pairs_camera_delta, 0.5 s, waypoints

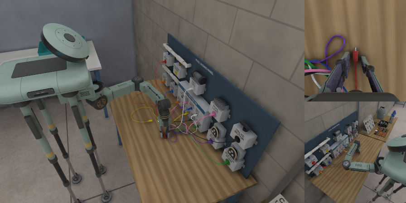R 87 232 1376, 4 87 49, -98 14 -16, 30. Base. Camera 1072, 0 -77 -63

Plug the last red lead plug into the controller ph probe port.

position x=+1 y=+0 z=+1 rotation rx=+0.0 ry=-0.1 rz=+0.0 grip=-30 | base forward=+0 left=+0 turn_left=+0.0
